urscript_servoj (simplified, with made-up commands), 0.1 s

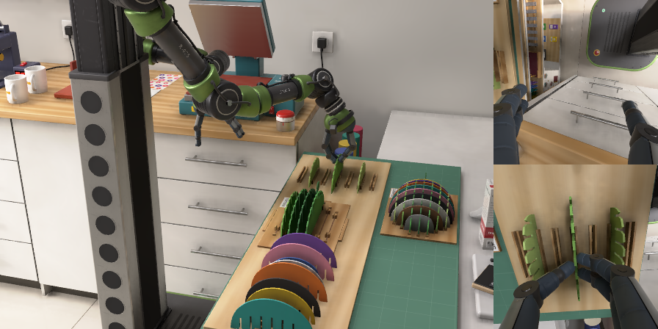R joints -53 28 63 -33 -69 -122, 487 221 83, 0 -1 -100, -100 -1 0, 2, tips 0 -10 145, 12 9 147, -12 9 146. L joints 2 -60 143 -1 -105 -2, 110 223 111, 31 0 -95, -95 0 -31, 126, tips 0 75 145, 12 -74 147, -12 -74 147. Torso joints 671. Base. Camera 768 -1591 859, -27 87 -40, 96 29 -2
right: servoj([-0.9205, 0.4969, 1.1076, -0.5798, -1.1985, -2.1331])
right: rq_move(252)
right: set_thumb([0.000, -0.010, 0.145])
right: set_index([0.012, 0.009, 0.147])
right: set_middle([-0.012, 0.009, 0.146])
left: servoj([0.0370, -1.0515, 2.4953, -0.0144, -1.8284, -0.0377])
left: rq_move(0)
left: set_thumb([0.000, 0.075, 0.145])
left: set_index([0.012, -0.074, 0.147])
left: set_middle([-0.012, -0.074, 0.147])
set_torso([0.671])
set_base([0.000, 0.000, 0.0000])

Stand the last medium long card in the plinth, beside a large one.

right: servoj([-0.9190, 0.4965, 1.1178, -0.5772, -1.2058, -2.1402])
right: rq_move(255)
right: set_thumb([0.000, -0.006, 0.145])
right: set_index([0.012, 0.006, 0.147])
right: set_middle([-0.012, 0.006, 0.146])
set_base([0.000, 0.000, -0.0003])
